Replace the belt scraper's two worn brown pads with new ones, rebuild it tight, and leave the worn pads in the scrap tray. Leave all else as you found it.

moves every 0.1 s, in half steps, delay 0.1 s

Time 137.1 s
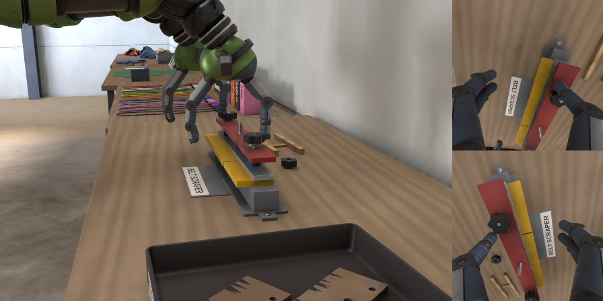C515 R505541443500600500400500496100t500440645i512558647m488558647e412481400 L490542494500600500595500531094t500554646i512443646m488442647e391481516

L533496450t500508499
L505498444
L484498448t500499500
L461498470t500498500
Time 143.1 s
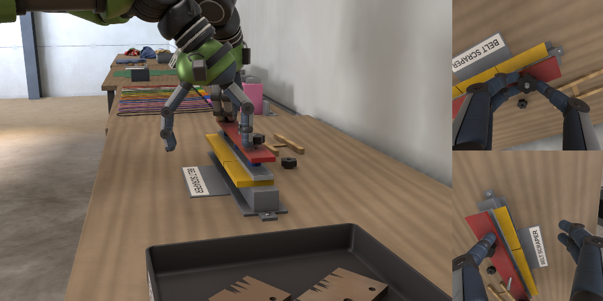C515 R496542433501600499400501500099t500442645i512558647m488558647e401479395 L506543493500600500541500591023t500521643i512479646m488483644e419479506

R533500555 L494498503498616500500
R551498526t500494500 L495498505500618498500
R552500494t500490499 L495498505500618498500
R541498467t500487499 L494498503502618498500i500519493m500516494
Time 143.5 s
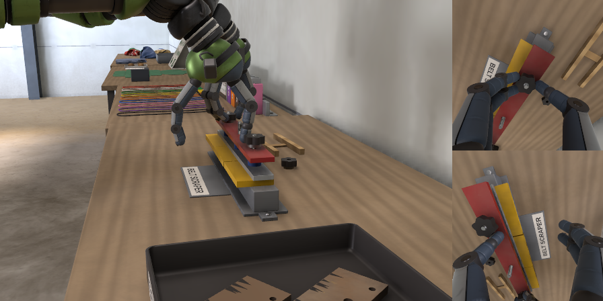C515 R500542442500600500400500496089t500451647i512558647m488558647e408480397 L505543493499600499588501548023t500520643i512479646m488481645e409481510

R522500448t500486498 L496498503502598498500
R500500437t500491498 L498498500501562496500i500515494m500520492
R477498447
R458498464t500501500
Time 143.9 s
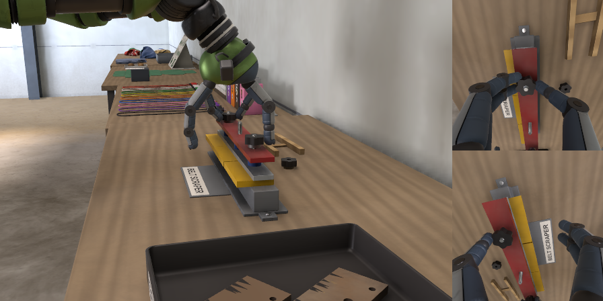C515 R504542435500600500400500495106t500434644i512558647m488558647e408481399 L505543493499600500600501500023t500520643i512482645m488479646e404481512

R450498494t500503500
R453500520t500505501
R466500542t500508502
R483500561t500510502
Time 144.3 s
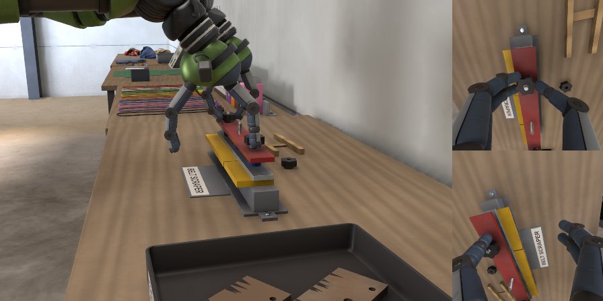C515 R497542432500600499400500498107t500434644i512558647m488558647e402479396 L505543493500600501600500498023t500520643i512481645m488479646e403481512

R509500569t500508502
R534500561
R549498531 L498498500498502500500
R552498498t500491499
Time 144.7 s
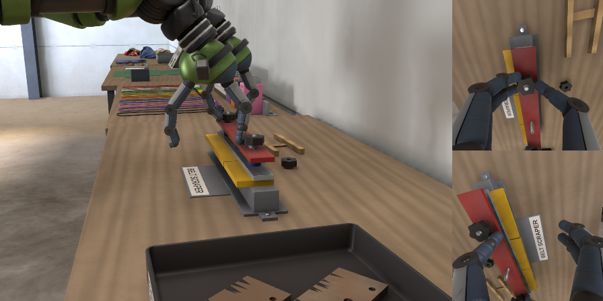C515 R498543442500600500400500498090t500451647i512558647m488558647e406480396 L505543493500600500600500498023t500520643i512481645m488479645e404481512

R544500469t500488498
R526500449t500486498
R502500437t500488498
R477498445t500497499
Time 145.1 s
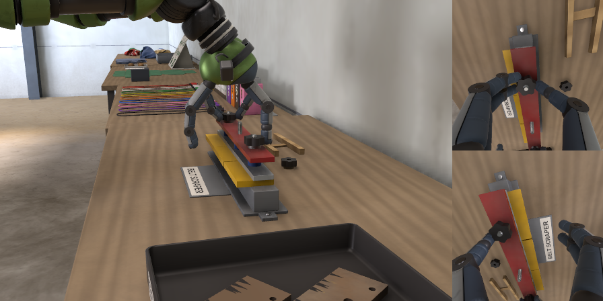C515 R505543438500600500400500495104t500436645i512558647m488558647e410481399 L505543493500600500600500497023t500520643i512481645m488479646e403481512

R460498466t500501500 Lt500479491m500520492
R450498492t500504500
R454500517t500506501
R464500540t500509502
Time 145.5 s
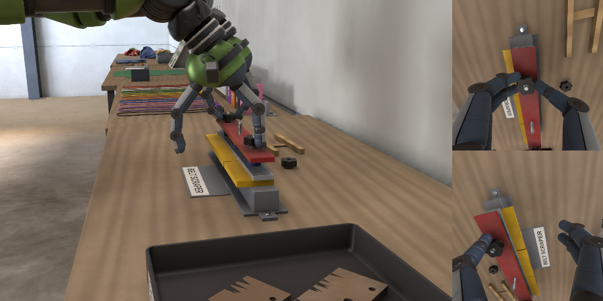C515 R499543432500600500400500497109t500432643i512558647m488558647e403480397 L505543493500600500600500497023t500520643i512481645m488479645e403481512

R483498557t500510502
R507498570t500507502
R532500560
R550498533t500495500
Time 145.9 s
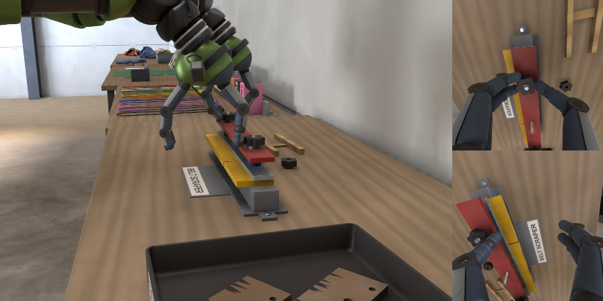C515 R496543439500600500400500498092t500449646i512558647m488558647e403480395 L505543493500600500600500498023t500520643i512481645m488479645e403481512

R557500499t500491499
R558498473t500488498
R549498462t500487498
R529500465t500490498
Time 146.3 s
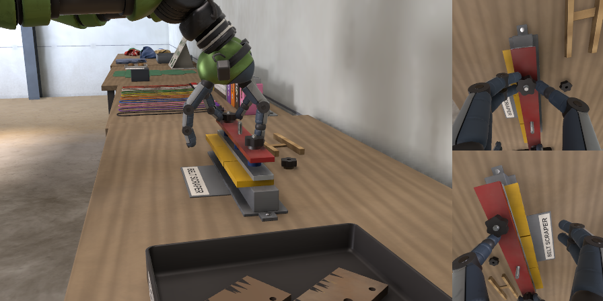C515 R505543441500600500400500495098t500442646i512558647m488558647e410481399 L505543493500600499600500498023t500520643i512481645m488479645e403481512

Rt500496499
Rt500501500
Rt500503501
Rt500504501
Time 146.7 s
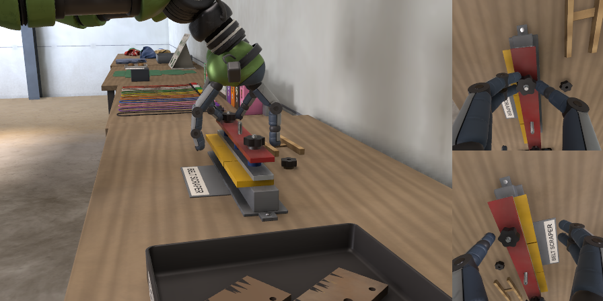C515 R507543437500600500400500496103t500438645i512558647m488558647e411481400 L505543493500600500600500498023t500520643i512481645m488479645e403481512

hold
Lt500484494i500511496m500516494
Lt500494498i500504499m500506498
R498498500 L498496500t500501500i500499500m500499500
L498496500500502500500t500502500i500498500m500498500
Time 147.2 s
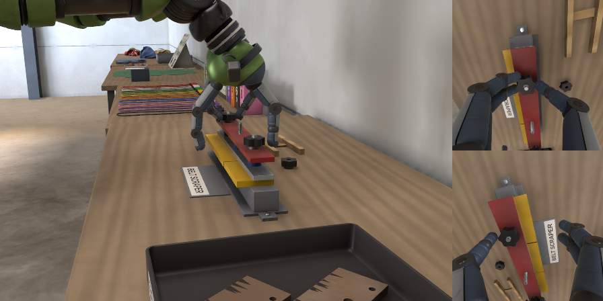C515 R507543437500600500400500496100t500441646i512558647m488558647e411481400 L505543493500600500600500497024t500521644i512480645m488479646e403481512

L498496500500496500500t500503500i500497500m500497500
L498498500500468500500t500504500i500496500m500496500
L496498499500438500500t500506501i500494501m500495501
L498500498500414500500i500494501
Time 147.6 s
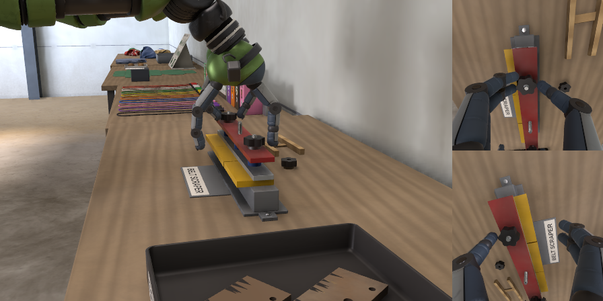C515 R507543437500600500400500496100t500441646i512558647m488558647e411481400 L505542493500600500600500506032t500525644i512477646m488475646e403481512

L498498498500404500500
L500498500502402500500t500502501
L500498500502406500500t500498501i500504500m500504500
L500500500502434500500t500491501m500505500
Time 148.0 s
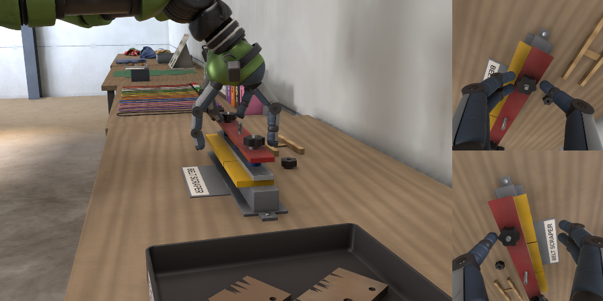C515 R507543437500600500400500496100t500441646i512558647m488558647e411481400 L505542493500600500582500558040t500529645i512472646m488472647e408481510

L500500498500464500500t500496500i500505500m500505500
Lt500495500i500505500m500505500
Lt500497500i500505500m500505500
Lt500498499i500501499m500502499
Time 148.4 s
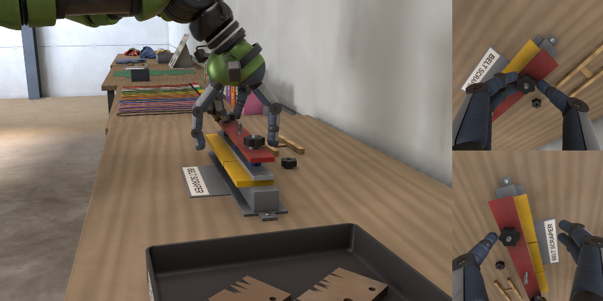C515 R507543437500600500400500496100t500441646i512558647m488558647e411481400 L505543493500600500566500575029t500523646i512477647m488477647e412480508

L498500500500506500500t500488496i500508497m500509497
L498500500500532500500t500479491i500515494m500516494
L498500500500564500500t500476489i500518493m500518493
L496498501500588500500t500476489i500519493m500519493
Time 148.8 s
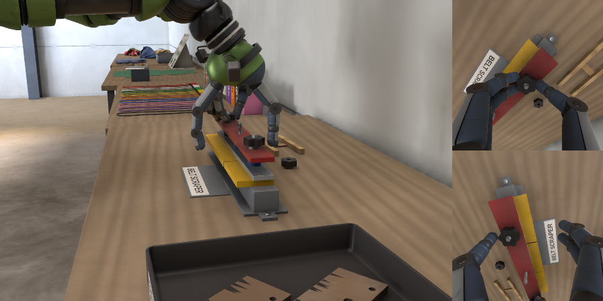C515 R507543437500600500400500496100t500441646i512558647m488558647e411481400 L505543493499600500573500568024t500520644i512479646m488479646e412480509

L496498501500598498500
L494498503500600498500i500520493
L495498505500596498500
L495498507502568498500i500522492m500515494
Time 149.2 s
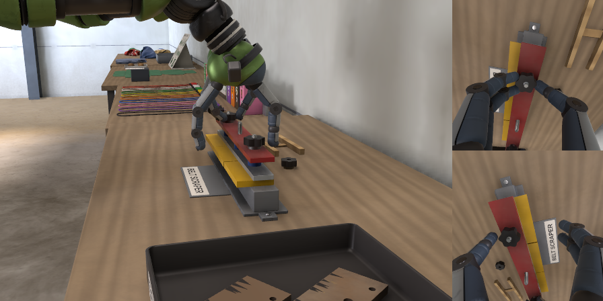C515 R508543437500600500400500496100t500441646i512558647m488558647e411481400 L506543492499600499598501520022t500519644i512478646m488483645e406481511

L496498511502538498500m500511496
Lt500479491m500509497
Li500522492m500508497
Lt500480492m500507497
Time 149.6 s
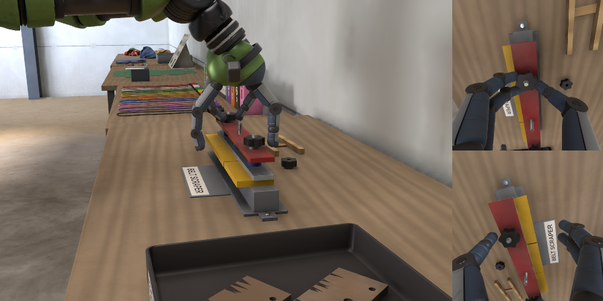C515 R507543437500600500400500496100t500441646i512558647m488558647e411481400 L506543491500600500600500498021t500519644i512477646m488485645e404481512

R496498499 Lt500485494i500516495m500505498
R489498480 Lt500495499i500506499m500502500
R475498457 L496496515t500501500i500499500m500499500
R452498455 Lt500502500i500498500m500498500
R433498472 L496494513t500503500i500497500m500497500
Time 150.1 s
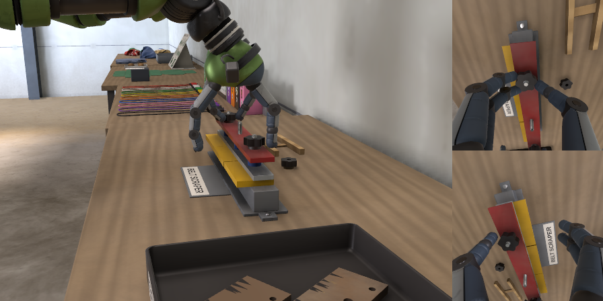C515 R506543433500600500400500496100t500441646i512558647m488558647e409481400 L506542491500600499600500498024t500520644i512475647m488484646e403481512

R426498508 L496494513t500504500i500497500m500496500
R435500537 L497490509t500508501i500495500m500490500
R468500556 L499480504t500509501i500497500m500489500
R503500560 L502464500500498500500t500506501m500489500
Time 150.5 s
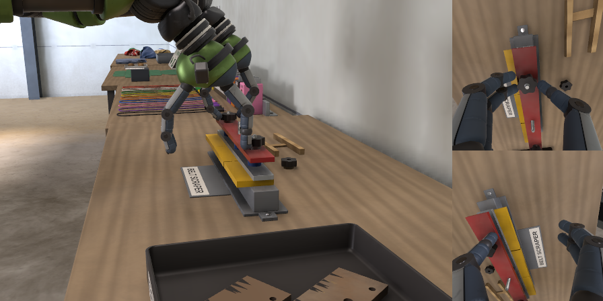C515 R495543433500600500400500496100t500441646i512558647m488558647e400479395 L505542493500600500600500497034t500526645i512472647m488477646e403481512

R531500556 L519456491500490500500t500502500m500496500
R543500544 L538456482500478500500
R550498518t500495499 L557470475500466500500m500502500
R550498494t500493499 L568484471500458500500
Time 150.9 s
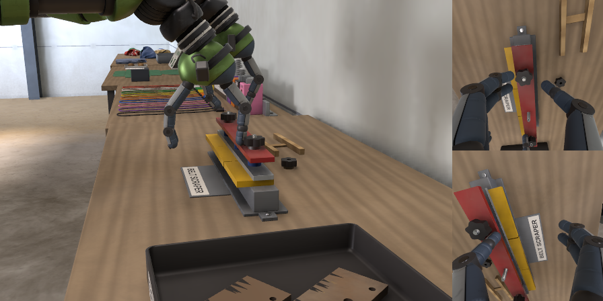C515 R497543442500600500400500496094t500446646i512558647m488558647e406480396 L508535492500600500600500502045t500531645i512470647m488468646e406481511

R538500470t500494499 L572494470500456500500
R523500454t500493499 L574498468500456500500
R506500438 L572504468500456500500
R496498436 L570514467500456500500
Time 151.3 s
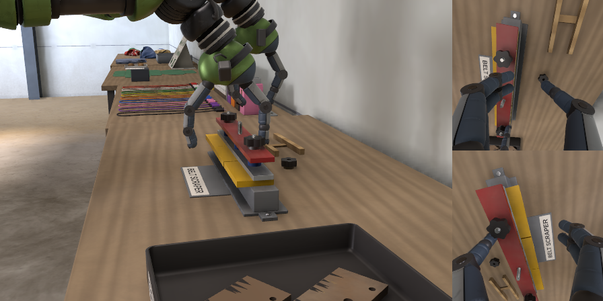C515 R504543440500600500400500495102t500438645i512558647m488558647e410481399 L520534488500600500596500527044t500531645i512470647m488470646e420479507

R505498453t500501500 L566540469500456500500
R523498478t500503500 L561566474500460500500
R541498504t500504501 L544592485502472500500
R548498521 L525600492
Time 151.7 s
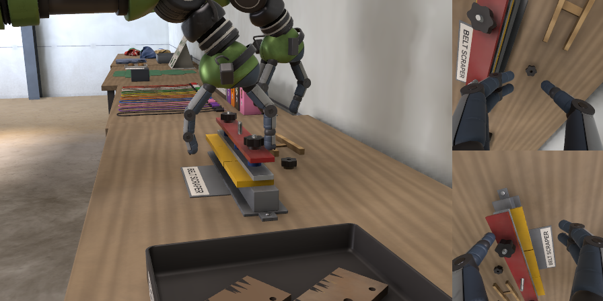C515 R505543431500600500400500496103t500438645i512558647m488558647e408481399 L532540482499600500586501550044t500531645i512470647m488470646e436474501

R544498535 L508588499500494498500
R537496543t500504500i500496500m500496500 L498566500
R522496535t500511500i500488500m500488500 L496536501
Rt500511500i500488500m500488500
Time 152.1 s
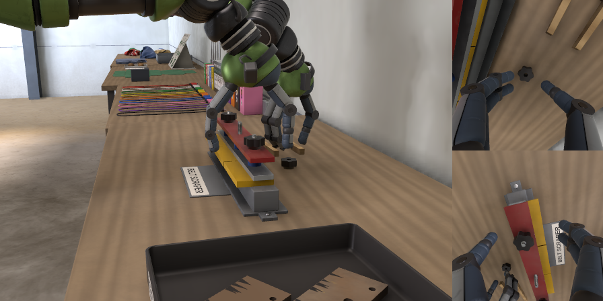C515 R514543436500600500400500496099t500441646i512557647m488557647e416481403 L536555481500600500583500556044t500531645i512470647m488470646e444469497

Rt500512500i500488500m500488500
Rt500511500i500488500m500488500
Rt500512500i500488500m500488500
Rt500512500i500488500m500488500 L498498500
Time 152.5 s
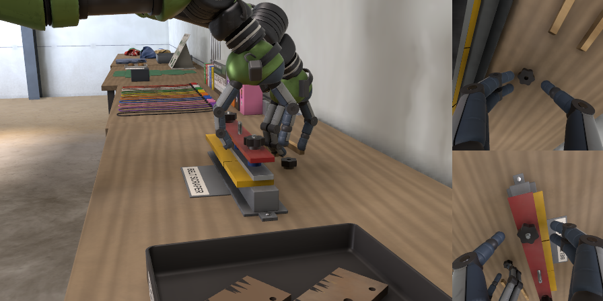C515 R515543438500600500400500496070t500455646i512543647m488543647e418481403 L535557481500600500583500556044t500531645i512470647m488470646e445469497

Rt500512500i500488500m500488500
Rt500512500i500488500m500488500
R498498500t500512500i500488500m500488500
Rt500503499i500498499m500498499
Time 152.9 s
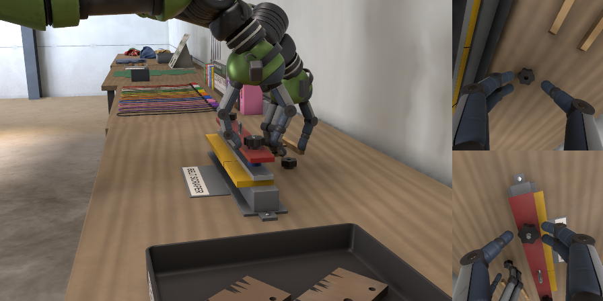C515 R515543438500600500400500496042t500469646i512528647m488528647e418481403 L535557481500600500583500556044t500531645i512470647m488470646e445469497

Rt500512497i500491498m500491498
Rt500503500i500499500m500498500
Rt500511497i500491498m500492498
Rt500517493i500485495m500487496
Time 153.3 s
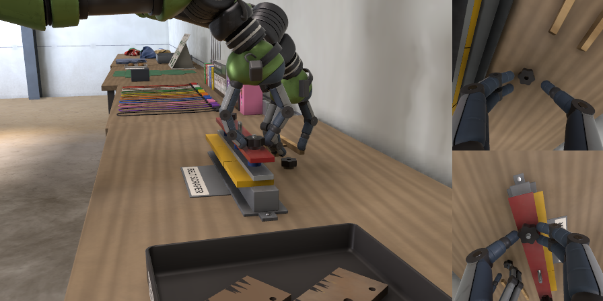C515 R515543438500600500400500496026t500478645i512522646m488521646e418481403 L535557481500600500583500556044t500531645i512470647m488470646e445469497

Rt500521490i500481493m500483494
hold
Rt500521491i500481493m500483494
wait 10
R498498500500506500500
R498498500500538500500
R498498500500574500500t500521491i500480493m500482494
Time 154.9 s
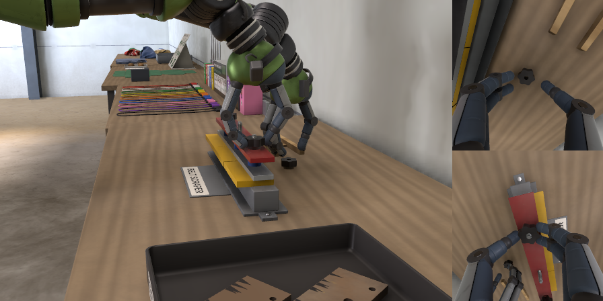C515 R515543438500600500400500497023t500480644i512521646m488519646e418481404 L535557481500600500583500556044t500531645i512470647m488470646e445469497

R496498501500602500500t500523490i500479492m500481493
R496498503500614498500
R496498503498618498500t500523490i500480493m500482493
R496498503498618500500m500483493
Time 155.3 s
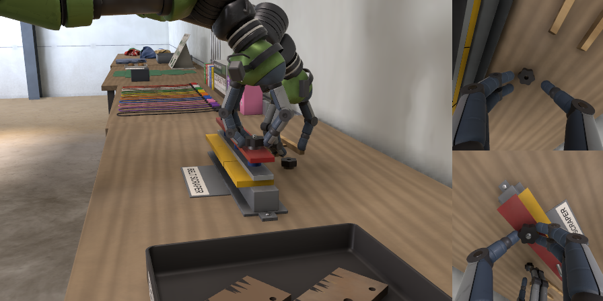C515 R515543438499600501410499544023t500480644i512521646m488519646e423481406 L535557481500600500583500556044t500531645i512470647m488470646e445469497

R496498503500618500500
R496498503500612500500t500522491i500481493m500484494
R494498501498580500500i500480493m500488496
Rt500521491i500481493m500490497
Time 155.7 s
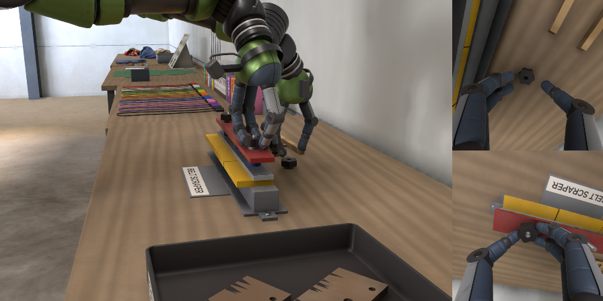C515 R516543438501600501458500591021t500480644i512521646m488515644e432480411 L535557481500600500583500556044t500531645i512470647m488470646e445469497

R490498502498516502500m500493498
Rt500520492m500494498
Rt500519492i500482493m500495498
Rt500518493i500482494
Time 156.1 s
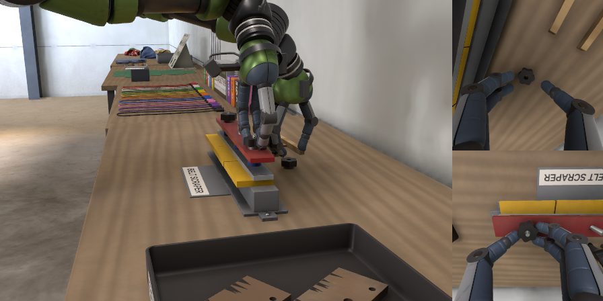C515 R516543438501600500474500597021t500480644i512521646m488514644e436479413 L535557481500600500583500556044t500531645i512470647m488470646e444469497

hold
L494496503
hold
Ri500483494m500496499
hold
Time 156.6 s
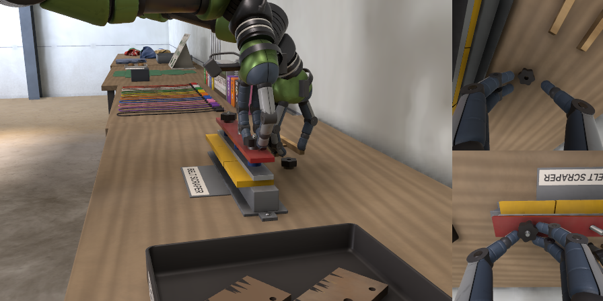C515 R516543438501600500475500597021t500479644i512521646m488514644e436479413 L535557481500600500583500556044t500531645i512470647m488470646e444469497

L496498503
Rt500517494
hold
Rt500509497i500491497m500498499 L496506503t500498500i500502500m500501500
R490498502t500501500i500500501m500500501 L496520501t500493499i500506499m500505499
R490496502t500499500i500502500m500502500 L496532501t500497500i500503500m500502500
R490496502t500498500i500503500m500503500 L496536501500502500500t500492498i500507499m500507499
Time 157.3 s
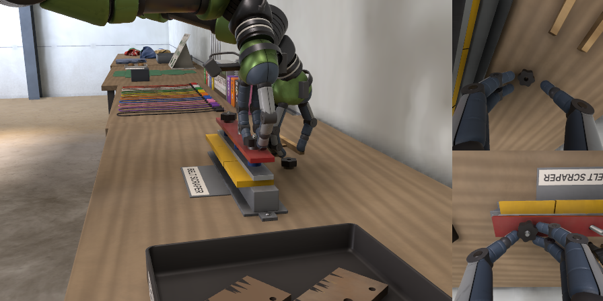C515 R516543438501600500475500597023t500478645i512522646m488515645e436479413 L535558481500600500583500556040t500529645i512472647m488471646e445469497

R490496502t500498499i500504499m500504499 L496530501t500496501i500504501m500504501
R492496501t500494500i500507500m500511501 L496520501i500504501
R496486501t500492500m500514501 Lt500498501i500504500m500504500
R498470500m500510501 Lt500497500i500504500m500505500
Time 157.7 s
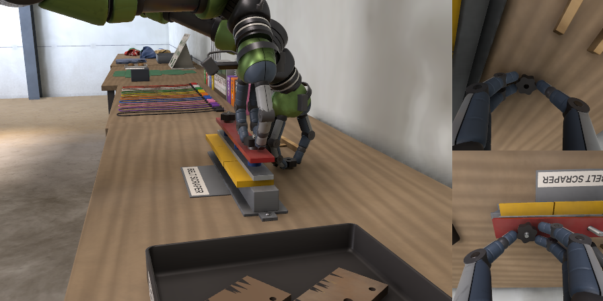C515 R515542438500600500476500597032t500474645i512526646m488520645e435479413 L535564481500600500583500556029t500523645i512477647m488476647e448466496

R497454492500494500500t500492500i500506500m500510501 Lt500490497i500508498m500508498
R488444478500482500500t500492500i500509500m500510501 Lt500481492i500515495m500514495
R482448460500468500500 Lt500477490i500517493m500517494
R476458449500460500500 Lt500482492i500515494m500515495
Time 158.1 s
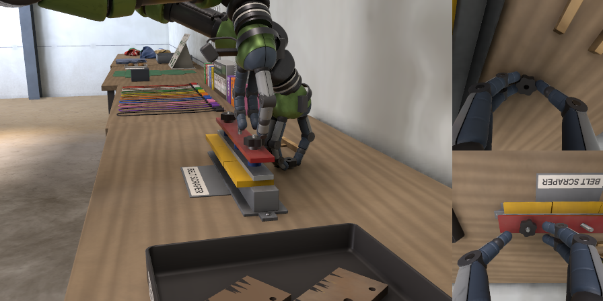C515 R515536437500600500472500596052t500464645i512533647m488533647e434480412 L535564481500600500583500556024t500520645i512480647m488479646e449466496

R475470443500456500500 Lt500483493
R474476441500454500500 Lt500483494
R474478441500452500500
R474478441500452498500
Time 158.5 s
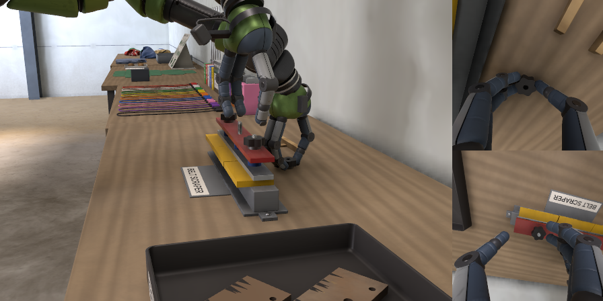C515 R511530428500600500450500586060t500461645i512538646m488538647e424481406 L535564481500600500583500556023t500519644i512480646m488479646e449466496

R475478443498454498500
R474478441498454498500
R472478442500454500500
R472480442500454500500
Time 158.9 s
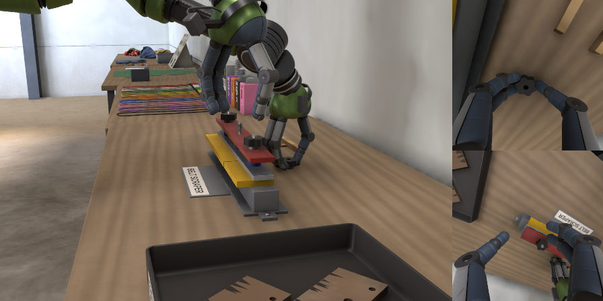C515 R507526418500600500428500569060t500461645i512538646m488538647e413481402 L535564481500600500583500556023t500520644i512480646m488479646e449466496

R475480443500454500500 Lt500484494i500514495m500514495
R475480447500456500500
R478482453500462500500
R484486464500472498500
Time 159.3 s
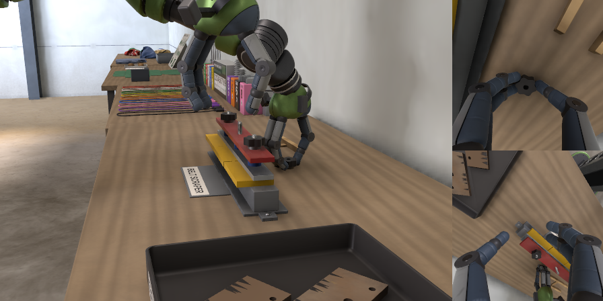C515 R503523408499600500412499547060t500461645i512538646m488538647e403480401 L535564481500600500583500556023t500520644i512480646m488479646e449466496

R488490478498482498500
hold
hold
R498500500500498500500
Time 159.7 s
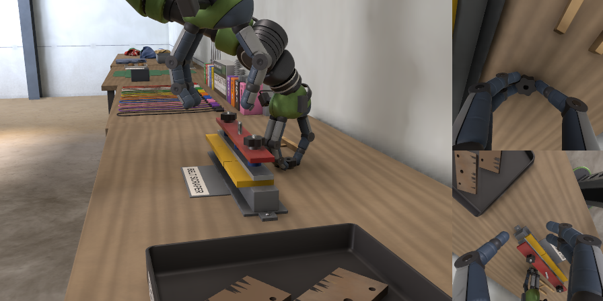C515 R501521403500600500406500534060t500461645i512538646m488538647e399479402 L535564481500600500583500556023t500520644i512480646m488479646e449466496

hold
hold
hold
L498484500
